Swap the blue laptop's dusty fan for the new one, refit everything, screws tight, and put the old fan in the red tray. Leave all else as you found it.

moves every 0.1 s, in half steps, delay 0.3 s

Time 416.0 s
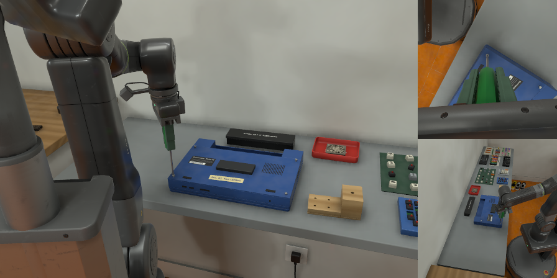C528 R469621467500600500470500596024e452525384

R498500500500610500500
R498500500500610500500
R500500500500610502500
R500500500500610502500
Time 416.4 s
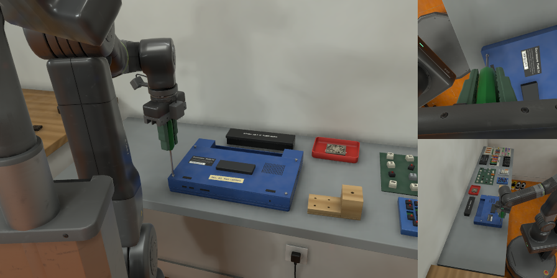C528 R469622467500600500560500580024e452525384

R500500500500610502500
R498498500500608500500
R498498500500608500500
R498498500500610502500
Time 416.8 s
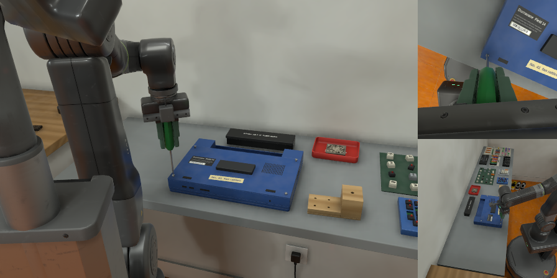C528 R469622467500600500600500508024e452525384

R500498500501598502500
R500496500501538502500
R498492500502468500500
R498492501500420500500
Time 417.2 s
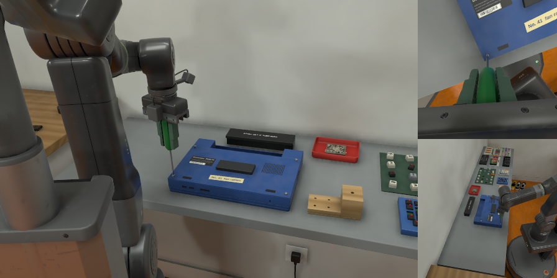C528 R469621467501600500579499439024e452525385

R500496500500394500500
R500498500500386500500
R500498498500384500500
R500500500500382500500
